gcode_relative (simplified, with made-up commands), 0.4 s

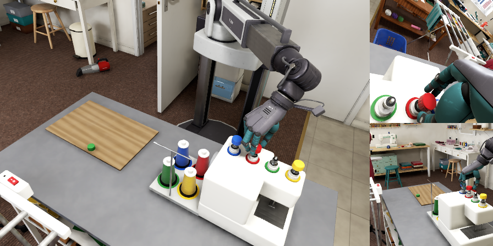R 637 427 274, -1 0 -100, 91 -42 -1, 34, tips 15 20 122, 24 69 124, 7 70 123, -7 29 66, -17 31 57. Base. Camera 1201 523 798, -65 -39 -65, -56 82 6

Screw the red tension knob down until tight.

G91 G1 X-0.1 Y1.4 Z0.3 A-0.2 B-0.1 C44.7 S34.8
M100 (thumb) -0.1 3.7 -0.3
M100 (index) 0.1 -3.3 0.5
M100 (middle) 0.0 -1.4 0.0
M100 (ring) -0.7 2.6 7.9
M100 (little) -0.7 1.5 8.4
